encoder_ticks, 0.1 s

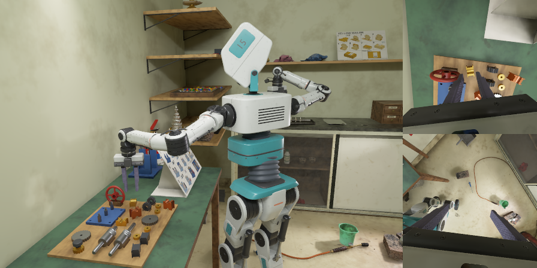R joints 168 82 -135 118 -66 115 -143, 300 -400 339, 0 0 -100, 0 -100 0, 128. L joints 107 123 -107 103 -100 89 -44, 186 626 97, 0 0 -100, -44 -90 0, 38. Torso joints 388. Base. Camera -1046 962 659, 84 -49 -24, -51 -86 -2
3962,2987,515,3388,1297,3357,420,128,3266,3442,828,3218,913,3065,1544,38,388,0,0,2048

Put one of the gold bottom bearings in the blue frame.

3962,2986,515,3388,1298,3357,421,128,3278,3444,764,3206,895,3014,1538,38,388,0,0,2048
